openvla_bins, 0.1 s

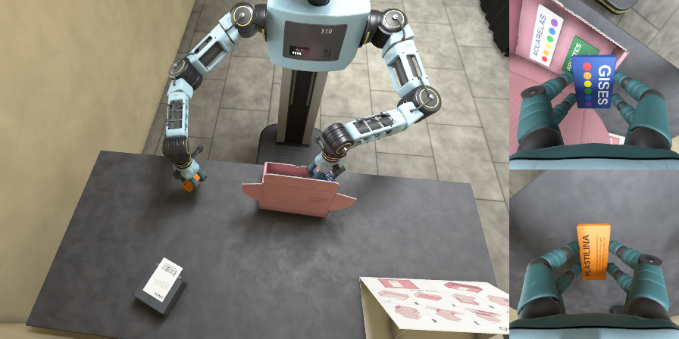R -230 38 1072, 3 47 88, 83 48 -28, 35, tips 18 -26 130, 19 26 131, -19 26 131, -19 -26 131. L 238 18 1002, 3 47 88, 93 -33 14, 50, tips 19 33 131, 19 -34 131, -19 -33 131, -19 33 131. Base. Camera 1807, -3 -47 -88

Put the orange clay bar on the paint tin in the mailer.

128 128 128 128 128 128 47 128 128 128 128 128 128 128 128 128 128 128 128 122 129 130 128 133 138 81 128 128 128 128 128 128 128 128 128 128 128 128 128 128 128
